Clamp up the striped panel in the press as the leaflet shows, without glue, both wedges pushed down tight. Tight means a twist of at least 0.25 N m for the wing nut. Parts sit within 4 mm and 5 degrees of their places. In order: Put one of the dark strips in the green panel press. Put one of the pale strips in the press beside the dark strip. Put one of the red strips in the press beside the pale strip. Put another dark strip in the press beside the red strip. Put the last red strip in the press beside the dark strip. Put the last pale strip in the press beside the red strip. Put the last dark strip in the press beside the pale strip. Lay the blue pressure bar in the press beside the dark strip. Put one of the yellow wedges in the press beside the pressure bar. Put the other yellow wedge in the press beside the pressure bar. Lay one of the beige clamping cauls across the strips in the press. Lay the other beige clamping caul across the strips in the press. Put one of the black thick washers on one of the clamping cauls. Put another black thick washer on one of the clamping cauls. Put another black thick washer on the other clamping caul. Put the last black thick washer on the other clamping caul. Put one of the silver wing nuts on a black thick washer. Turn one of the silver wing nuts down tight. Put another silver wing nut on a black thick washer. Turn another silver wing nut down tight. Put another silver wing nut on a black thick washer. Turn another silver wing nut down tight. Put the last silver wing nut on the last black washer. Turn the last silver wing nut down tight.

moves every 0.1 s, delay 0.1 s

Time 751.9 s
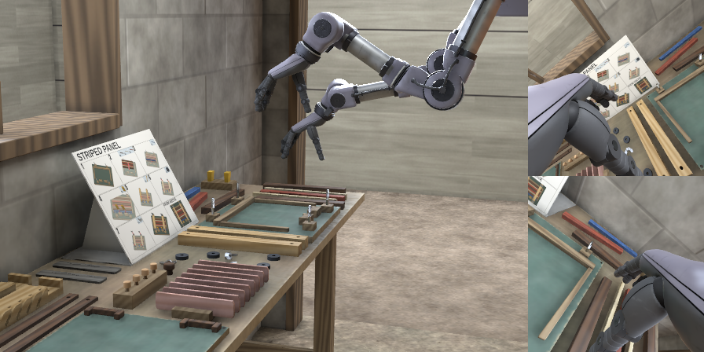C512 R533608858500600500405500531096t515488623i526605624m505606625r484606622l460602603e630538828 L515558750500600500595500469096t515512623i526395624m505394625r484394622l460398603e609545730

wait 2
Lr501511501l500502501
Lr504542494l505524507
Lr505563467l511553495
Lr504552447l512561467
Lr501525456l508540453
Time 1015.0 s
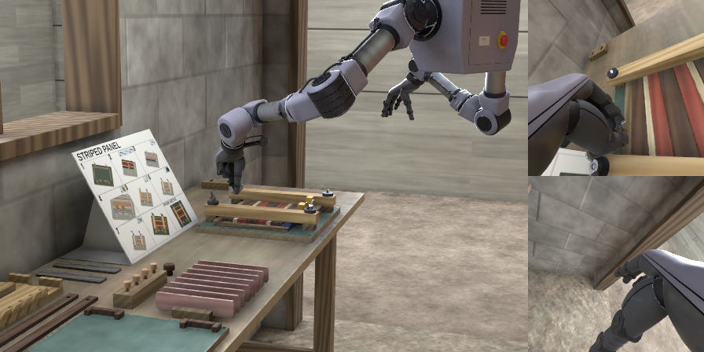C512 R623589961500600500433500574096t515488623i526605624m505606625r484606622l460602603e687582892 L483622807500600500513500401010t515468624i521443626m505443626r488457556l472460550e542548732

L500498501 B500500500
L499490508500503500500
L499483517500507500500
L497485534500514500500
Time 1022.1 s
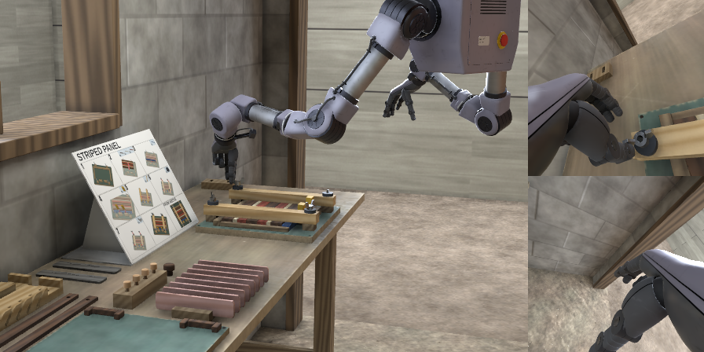C512 R624589961500600500433500574096t515488623i526605624m505606625r484606622l460602603e687582891 L478624856501600500506499400044t516486625i523427626m505427625r489460566l473462560e544573788

L515500513500491500500t498494499
L519500505500491500500t500492499
L520501497500492500500t504492500
L517502489500492500500t506494500
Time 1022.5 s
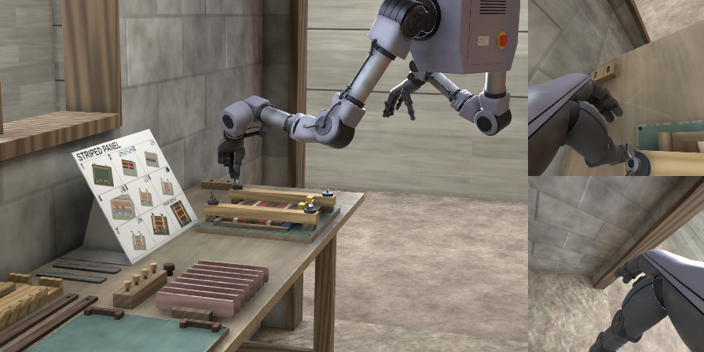C512 R623589961500600500433500574096t515488623i526605624m505606625r484606622l460602603e687582891 L483624860500600499519499402040t509482624i523427626m505427625r489460566l473462560e550577790

L512503482500491499500t508496500
L504504479500491499500t509500501
L494503478500491500500t505505501
L485501483500491500500t502506501
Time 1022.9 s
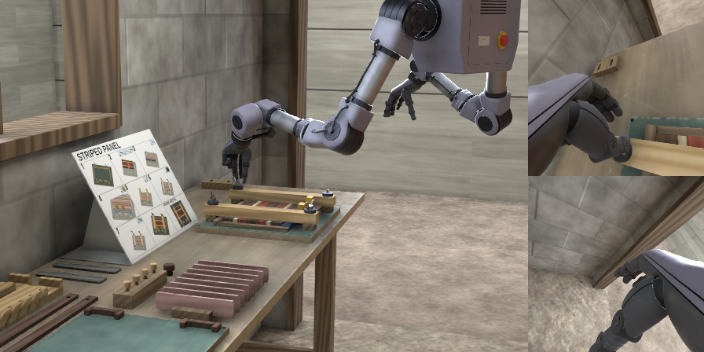C512 R624589961500600500433500574096t515488623i526605624m505606625r484606622l460602603e687582891 L486624853500600500531500405031t518473624i523427626m505427625r489460566l473462560e555580782

L480501490500491500500t499507501
L478500499500491500500t497507501
L480500508500492500500t495505501
L486500515500492500500t495502500
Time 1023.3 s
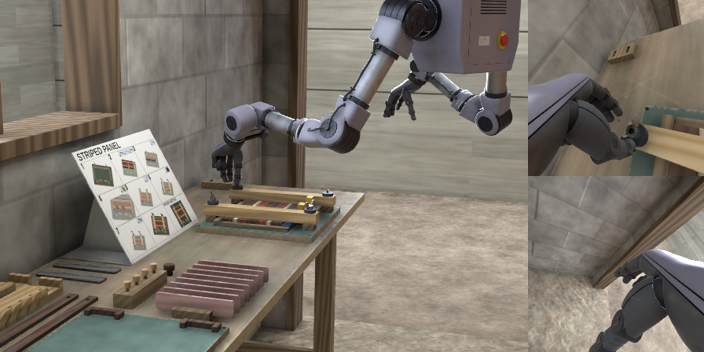C512 R624589961500600500433500574096t515488623i526605624m505606625r484606622l460602603e687582891 L477625850501600500544500410040t519482625i523427626m505427625r489460566l473462560e552578780

L494499519500491501500t495498499
L502500519500491501500t496496499
L510500517500492500500t498493499
L516499511500492500500t501491499
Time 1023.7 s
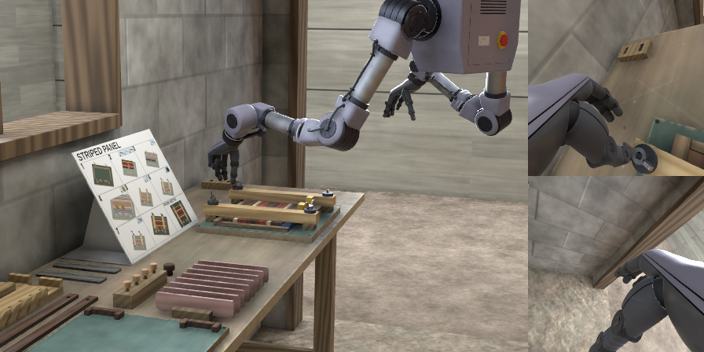C512 R624589961500600500433500574096t515488623i526605624m505606625r484606622l460602603e687582891 L476625857501600500555499417044t511486624i523427626m505427625r489460566l473462560e553579789

L521500503500491500500t505492500
L521502494500491500500t507494500
L517502486500491499500t508497500
L511503481500491499500t508501501
